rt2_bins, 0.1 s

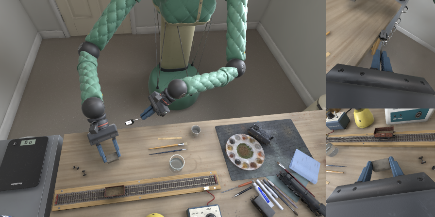R 948 -473 50, 78 25 -58, 30 -95 0, 47. L 757 -331 25, 25 -76 -60, -94 -34 5, 6. Camera 1220 -323 799, -54 10 -84, 12 99 3

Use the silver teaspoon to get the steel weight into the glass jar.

0 140 122 125 129 129 124 168 134 140 136 129 128 135 255
